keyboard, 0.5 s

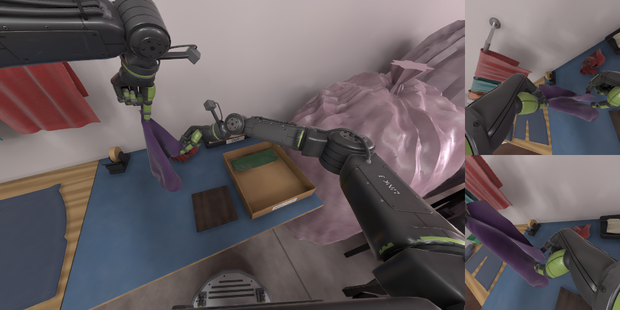R -184 384 401, -73 48 -49, -48 15 86, 12, tips 15 28 125, 15 66 126, 6 44 74, -10 40 66, -22 39 59. L -237 231 368, -20 96 -17, 65 0 -76, 0, tips 17 -45 125, 16 -55 126, 6 -45 63, -10 -43 56, -22 -42 50. Base. Head -3 46. Camera 1424, 0 72 69, 100 0 0

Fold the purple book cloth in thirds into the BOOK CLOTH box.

R> x12 thumb 0 8 0 index 1 -10 1
